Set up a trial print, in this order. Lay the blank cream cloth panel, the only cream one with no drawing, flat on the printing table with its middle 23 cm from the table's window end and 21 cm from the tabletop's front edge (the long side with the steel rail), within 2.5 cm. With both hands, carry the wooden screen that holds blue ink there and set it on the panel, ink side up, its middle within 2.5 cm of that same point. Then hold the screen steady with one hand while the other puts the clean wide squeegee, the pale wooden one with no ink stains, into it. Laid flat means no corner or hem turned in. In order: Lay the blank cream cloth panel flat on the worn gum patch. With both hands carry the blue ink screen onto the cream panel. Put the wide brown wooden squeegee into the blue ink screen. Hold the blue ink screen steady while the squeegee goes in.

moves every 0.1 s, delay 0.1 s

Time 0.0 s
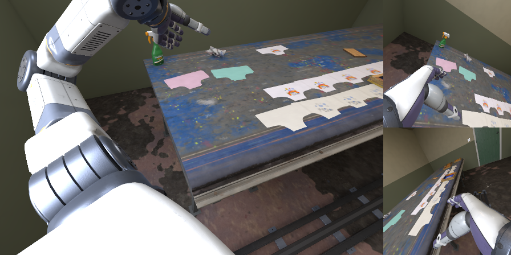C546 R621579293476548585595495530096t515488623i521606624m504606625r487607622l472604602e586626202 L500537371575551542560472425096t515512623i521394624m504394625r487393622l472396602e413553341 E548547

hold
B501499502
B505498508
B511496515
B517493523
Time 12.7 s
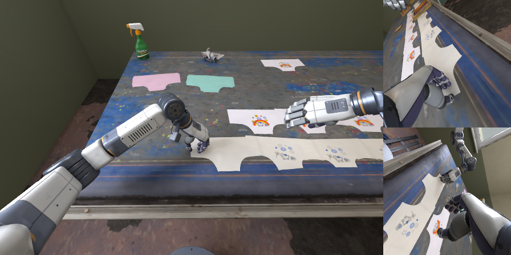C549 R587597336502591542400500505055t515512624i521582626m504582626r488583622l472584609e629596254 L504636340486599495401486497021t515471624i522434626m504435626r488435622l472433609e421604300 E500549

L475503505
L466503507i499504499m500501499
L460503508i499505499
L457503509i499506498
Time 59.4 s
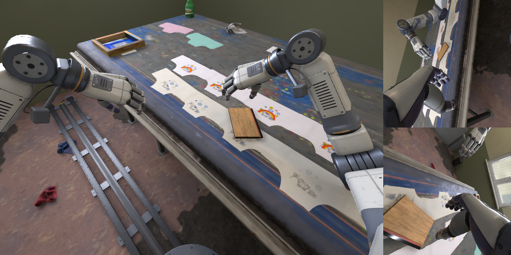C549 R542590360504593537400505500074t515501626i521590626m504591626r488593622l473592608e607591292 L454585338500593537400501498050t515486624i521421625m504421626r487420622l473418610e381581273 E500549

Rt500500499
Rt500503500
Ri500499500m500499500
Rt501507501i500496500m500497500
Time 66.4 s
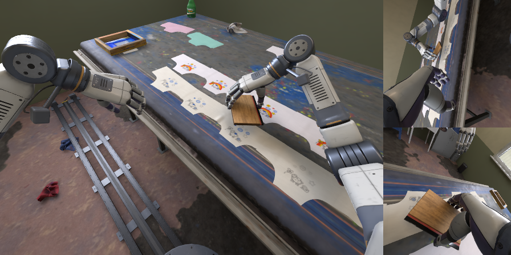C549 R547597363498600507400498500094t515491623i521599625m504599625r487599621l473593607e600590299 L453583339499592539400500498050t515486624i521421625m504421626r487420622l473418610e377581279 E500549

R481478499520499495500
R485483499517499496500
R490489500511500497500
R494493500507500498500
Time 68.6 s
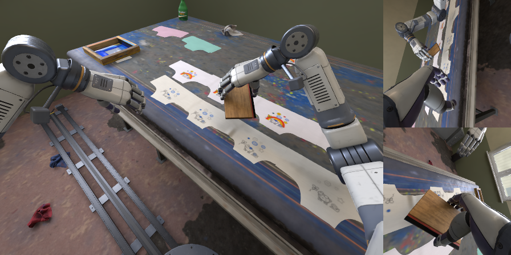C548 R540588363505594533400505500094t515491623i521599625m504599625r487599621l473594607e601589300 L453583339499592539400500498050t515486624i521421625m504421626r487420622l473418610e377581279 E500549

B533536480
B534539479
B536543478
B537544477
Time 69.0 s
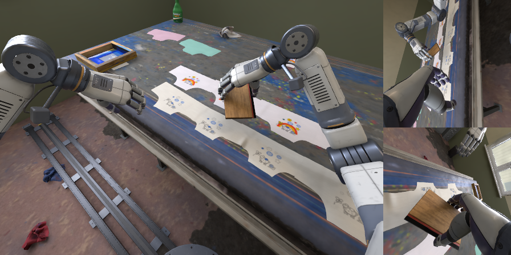C548 R540588363505594533400505500094t515491623i521599625m504599625r487599621l473594607e602589299 L453583339499592539400500498050t515486624i521421625m504421626r487420622l473418610e379581276 E500549

B538548476
B538550475
B538552474
B539555473
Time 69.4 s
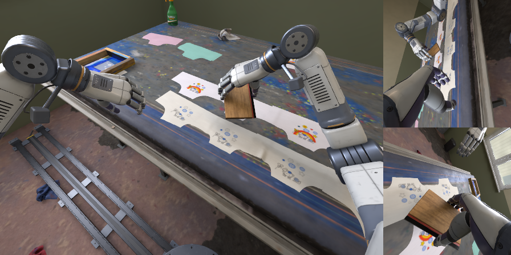C549 R540589363505594533400505500094t515491623i521599625m504599625r487599621l473594607e603589299 L453583339499592539400500498050t515486624i521421625m504421626r487420622l473418610e379581276 E500549

B539557473
B538560472
B538562472
B538563472
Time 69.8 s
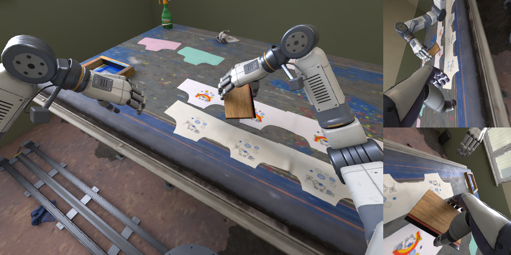C549 R540588363505594533400505500094t515491623i521599625m504599625r487599621l473594607e601589300 L453583339499592539400500498050t515486624i521421625m504421626r487420622l473418610e377581279 E500549

B536564472
B534566471
B534568470
B533569470
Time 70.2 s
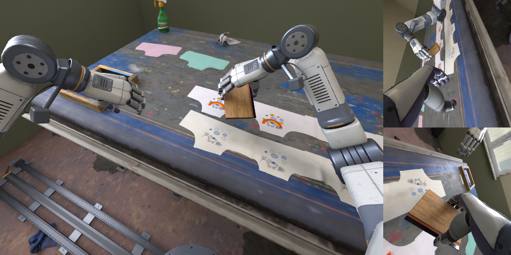C548 R541588364505594533400505500094t515491623i521599625m504599625r487599621l473594607e604589299 L453583339499592539400500498050t515486624i521421625m504421626r487420622l473418610e380581276 E500549

R499500501 B531570471
B530570471
B528570470
B525570471
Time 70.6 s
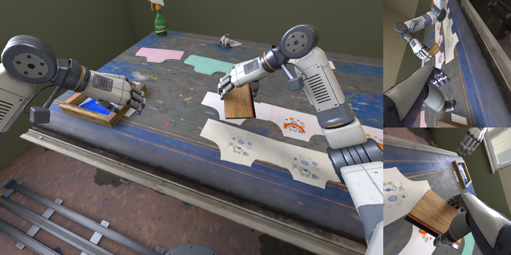C549 R540588363505594533400505500094t515491623i521599625m504599625r487599621l473594607e601589299 L453583339499592539400500498050t515486624i521421625m504421626r487420622l473418610e377581279 E500549

B524569472
B522568472
B519567472
B518566473
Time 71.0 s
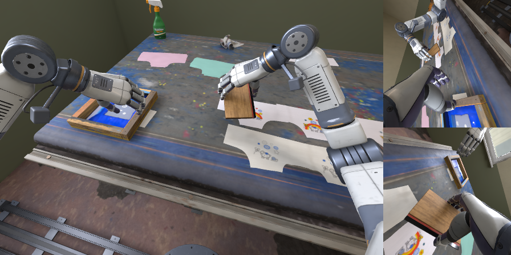C549 R540589363505594532400505500094t515491623i521599625m504599625r487599621l473594607e601589299 L453583339499592539400500498050t515486624i521421625m504421626r487420622l473418610e377581279 E500549

B517565474
B514562475
B512560476
B511559476
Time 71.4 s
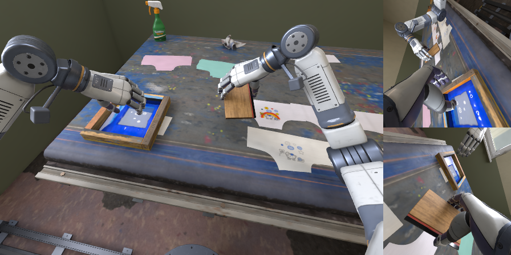C549 R540588363505594533400505500094t515491623i521599625m504599625r487599621l473594607e601589299 L453583339499592539400500498050t515486624i521421625m504421626r487420622l473418610e377581279 E500549

B510556477
B508553478
B506550479
B506548480
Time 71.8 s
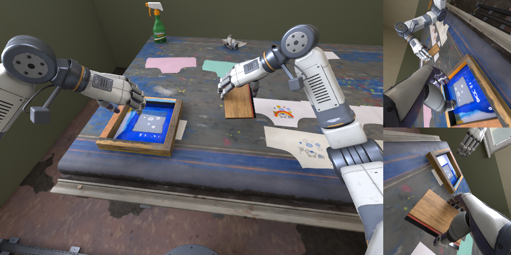C549 R540588363505594533400505500094t515491623i521599625m504599625r487599621l473594607e601589299 L453583339499592539400500498050t515486624i521421625m504421626r487420622l473418610e377581279 E500549

B505545482
B503542483
B502539484
B502535485
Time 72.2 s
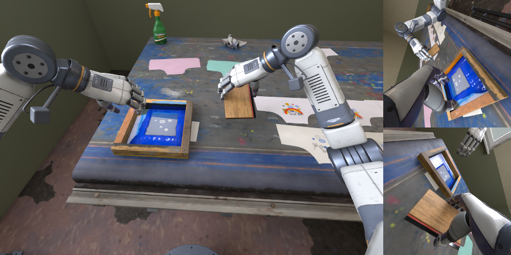C549 R541588363505594533400505500094t515491623i521599625m504599625r487599621l473594607e602589300 L454583339499592539400500498050t515486624i521421625m504421626r487420622l473418610e379581278 E500549

B502531487
B501528488
B500524490
B500521491
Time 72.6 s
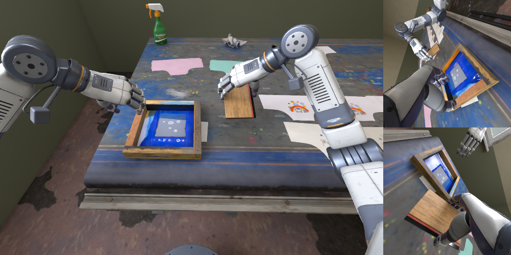C549 R540588363505594532400505500094t515491623i521599625m504599625r487599621l473594607e601589299 L453583339499592539400500498050t515486624i521421625m504421626r487420622l473418610e377581279 E500549

B501518493
B501514494
B499510496
B499506497
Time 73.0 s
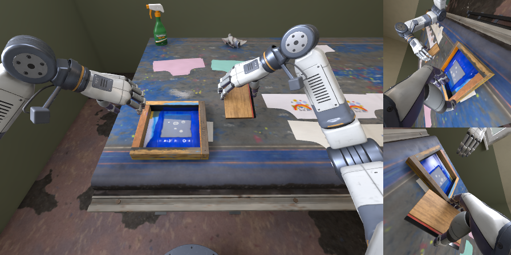C549 R541589363505594532400505500094t515491623i521599625m504599625r487599621l473594607e601589299 L453583339499592539400500498050t515486624i521421625m504421626r487420622l473418610e378581279 E500549

hold
hold
hold
hold
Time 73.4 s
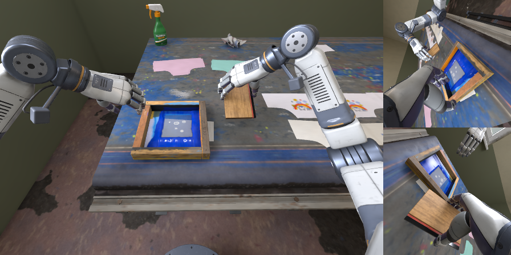C549 R540589363505594532400505500094t515491623i521599625m504599625r487599621l473594607e601589299 L453583339499592539400500498050t515486624i521421625m504421626r487420622l473418610e377581279 E500549

hold
hold
hold
hold
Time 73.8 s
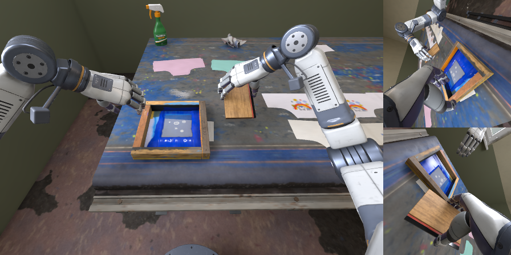C549 R540588363505594532400505500094t515491623i521599625m504599625r487599621l473594607e601589299 L453583339499592539400500498050t515486624i521421625m504421626r487420622l473418610e377581279 E500549

hold
R498500499 L501504497500501499500
R494500498499500500500 L502509494500501498500
R489501497498500501500 L503518489500503496500
R484501496497500501500 L504525485500504494500t500498500i500501500m500501500r500501500l500501500
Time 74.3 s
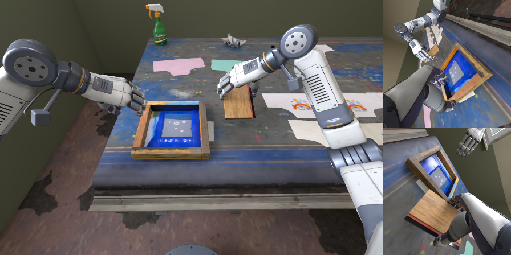C549 R539589363505595532400505500094t515491623i521599625m504599625r487599621l473594607e599589300 L454586337502592539400502499050t515486624i521421625m504421626r487420622l473418610e376583275 E500549

R478503494496500501500 L504531485500504493500t500499500
R474503493495500501500 L504533487500503494500r500502500l500502500
R471503492495500501500 L503531492t500495500i500503500m500502500
R471503492494500501500 L501528496t500497500m500503500r500503500l500502500
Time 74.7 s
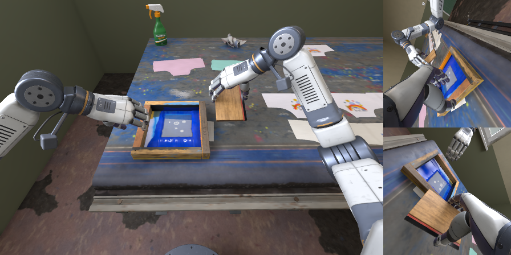C549 R528590360503597525400503500094t515491623i521599625m504599625r487599621l473594607e594590303 L456599331511592539401510505047t515484624i521422625m504422625r487422622l473420610e373588265 E500549

R470504492494500502500 L500525499t500496500m500502500
R470503492494500502500 L500522499t500501500l500502500
R470503492495500502500 L500516500t500501500i500501500m500501500
R471503492495500502500 L500509500t500495500i500506500m500506500r500506500l500504500
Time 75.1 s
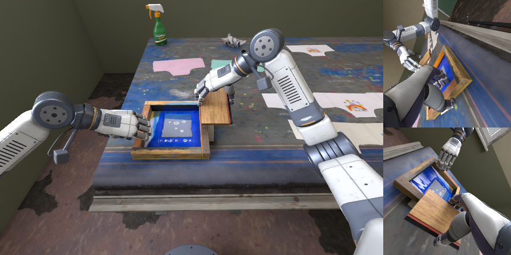C549 R516592356501598517400501499094t515491623i521599625m504599625r487599621l473594607e587591306 L456608331511592539401510505043t515482624i521424625m504424625r487424622l472422610e372590262 E500549

R470504492495500502500 L500505500t500489500i500512500m500512500r500513500l500510500
R470504491494500501500 Lt500488500i500512500m500512500r500513500l500511500
R470503491494500501500 L500500500t500489500i500512500m500512500r500512500l500511500
R470503492495501502500 Lt500500499i500501499m500500499r500502499
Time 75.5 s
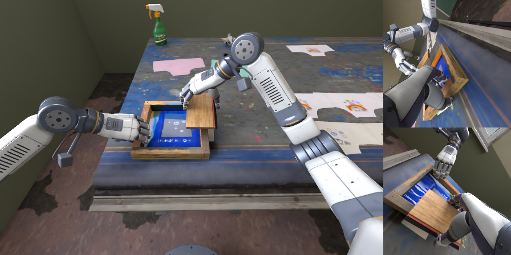C549 R506593353500599511400500499094t515491623i521599625m504599625r487599621l473594607e578592308 L456610331511592539401510505023t515473625i521435626m504435626r487435622l472432610e372590261 E500549

R471504492495501502500 Lt501496498i500501499m500499499r501503499
R472504492495500502500e485498505 Lt501490496i500502498m500499498r501503499
R475503493495500501500e491493506 L500500500500500499500t501489497i500504499m500502499r501502499
R480502495496500501500e493493505 Lt501489498i500505499m500503499r500503499l500501500
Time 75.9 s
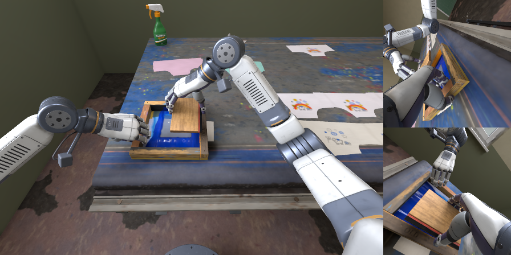C549 R494595350497600503400497500094t515491623i521599625m504599625r487599621l473594607e573591310 L456609331511592539401510505022t515472624i521436625m504435625r487436622l472437610e373590261 E500549

R486501497e496495503
R492500498499500501500e499496502 Li500505499l500501500
R497500499e501497501 Lm500503499
Re502499500
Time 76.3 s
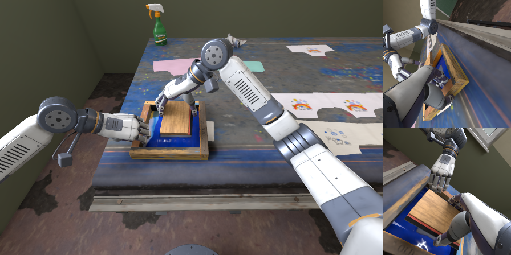C549 R489595348497600500400497500094t515491623i521599625m504599625r487599621l473594607e572589311 L456610331512591539401511505021t515472624i521436625m504435625r487435622l472438610e373590261 E500549

hold
hold
hold
R498502500
R496506500499500500500
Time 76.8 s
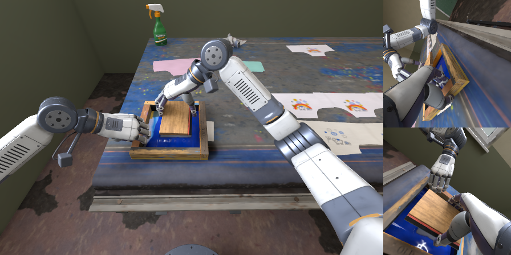C549 R489596348496600500400496500094t515491623i521599625m504599625r487599621l473594607e572590311 L456610331512591539401511505021t515472624i521436625m504435625r487435622l472438610e372590261 E500549

R493513499
R492519499
R494524500
R498525500
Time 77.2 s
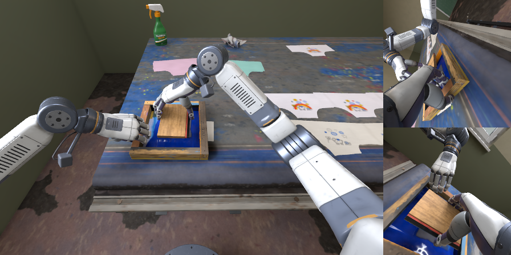C549 R486601348496600499400496500094t515491623i521599625m504599625r487599621l473594607e570593310 L457610331512591539401511505021t515472624i521436625m504435625r487435622l472438610e373590261 E500549

R500522500
R500518500t499518503
R500512500
R500508500
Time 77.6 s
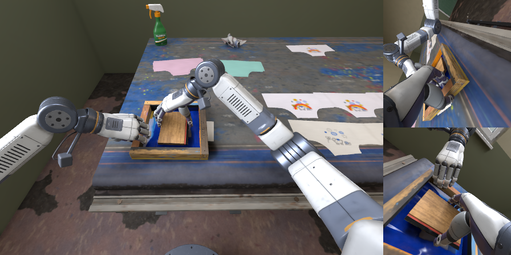C549 R486610348496600499400496500094t515491623i521599625m504599625r487599621l473594607e571597308 L456609331512591539401511505021t515472624i521436625m504435625r487435622l472438610e372590261 E500549

R500505500
R500503499
hold
hold
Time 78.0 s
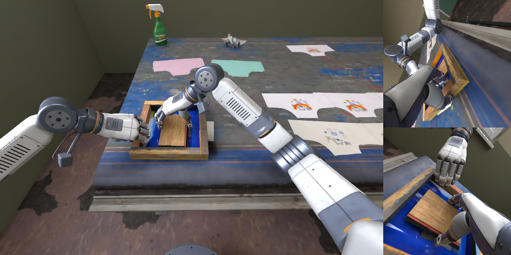C549 R486612348496600500400496500094t515491623i521599625m504599625r487599621l473594607e571597307 L457609331512591539401511505021t515472624i521436625m504435625r487435622l472438610e372590261 E500549

hold
R500500500t500509502i500496501m500498500r500499500
Rt501500500i500499500m500499500r500500501
Rt500498500i500502500m500502500r500502500l500501500
Rt500496499i500503500m500504500r500504500l500504499
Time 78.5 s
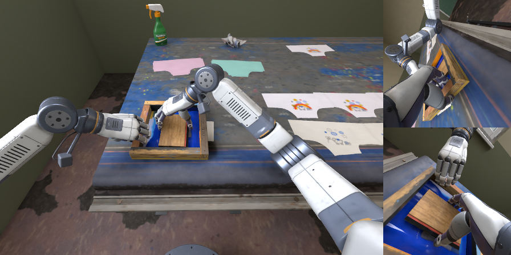C549 R486612348496600500400496500096t515489623i521600625m504600625r487600622l473594607e571597307 L457609331512591539401511505021t515472624i521436625m504435625r487435622l472438610e372590261 E500549

Rt500494498i500509498m500510499r500510498l500511495
Rm500508499l500512493
Rt500498499i500505498
Rt500501500r500501500l499506496
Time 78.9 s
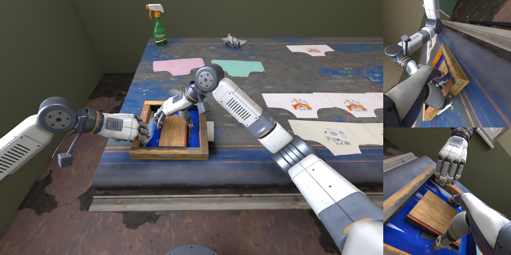C549 R486612348496600500400496500096t515483621i521608623m504609624r487609620l473603603e571597307 L456609331512591539401511505021t515472624i521436625m504435625r487435622l472438610e372590261 E500549

R500498500l499504498
R500494500
R500487500l499503498
R500478500i500499500l499500500
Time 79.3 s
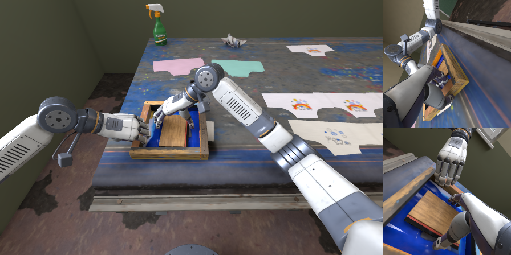C549 R486610348496600500400496500096t515485622i521609622m504609624r487609620l472607600e571596308 L457609331512591539401511505021t515472624i521436625m504435625r487435622l472438610e372590261 E500549

R503471499 Lt501495499i500503500m500501500r500502499
R508468498l500499500 Lt500499500i500501500m500501500r500501500
R518467496 Lt500502500i500498500m500498500r500498500l500498500
R529466493 Lt500504500i500496500m500496500r500495500l500495500
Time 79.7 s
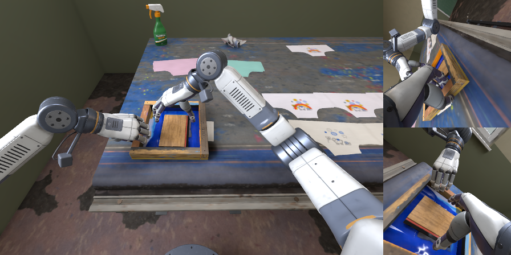C549 R488599347496600500400496500096t515485622i521608622m504609624r487609620l471606601e573591310 L457609331512591539401511505022t515473624i521436626m504435625r487435622l472438610e373590261 E500549

R537466492 Lt500510500i500488500m500489500r500487499l500487500
R542467491 Lt500510500r500490499
R543469490l500500501 Lt500507500r500493500l501489500
R541473490 Lt500502500l500494499
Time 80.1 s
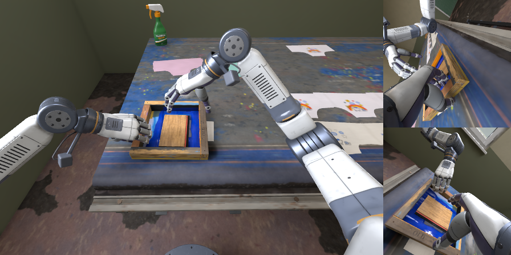C549 R503585344496600500400496501096t515485622i521608622m504609624r487609620l472606600e583586310 L457609331512591539401511505042t515482624i522425626m504425625r487424621l472426610e372590261 E500549

R534479492 L500498500m500499500
R524485495 L500494500
R513491498 L500487500t500501500m500499500r500499500l500498500
L499479500
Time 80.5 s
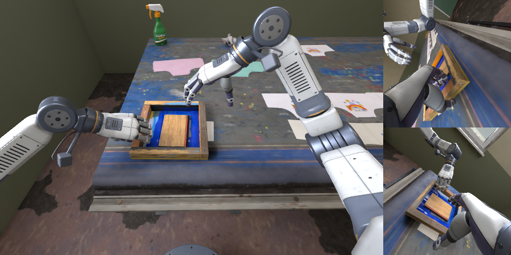C549 R515577341496600500400496500096t515485622i521608622m504609624r487609620l472606601e590584308 L457607331512591539401511505045t515483624i522423626m504423625r487423622l472421609e372590262 E500549

L497472500t500502500i499498500m500498500r500498500l500498500
Rl500501499 L493467501
L485464502t500503500i500497500m500497500r500498500l500498500
L475461503
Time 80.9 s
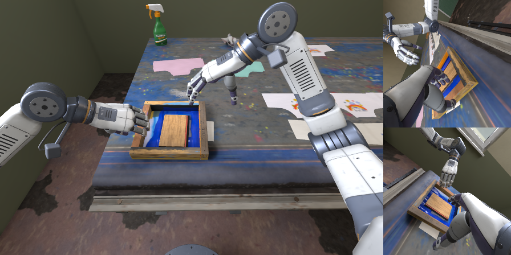C549 R516577341496600500400496500096t515485622i521608622m504609624r487609620l472606601e590583308 L455596331512591539401511505048t515484624i521422626m504422625r487421622l472419609e371585265 E500549

Rl500502499 L469461504t500503500i500497500m500497500r500497500l500497500
L468464504
L474471503t500502500
L482480503
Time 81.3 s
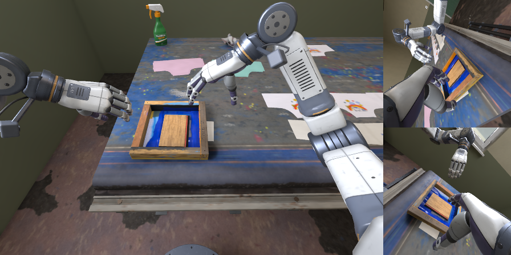C549 R516577341496600500400496500096t515485622i521608622m504609624r487609620l472606601e590583308 L443581333512591539401511505054t515487624i521419626m504419625r487418622l472416609e368578264 E500549

L490489502
hold
hold
hold
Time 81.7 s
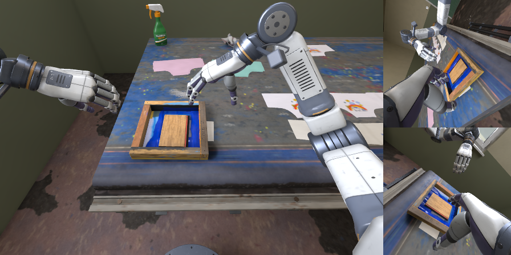C549 R516577341496600499400496500096t515485622i521608622m504609624r487609620l472607601e590583308 L439577333512591539401511505055t515488624i521419626m504418625r487418622l472416609e368577264 E500549

L500500500
hold
hold
hold
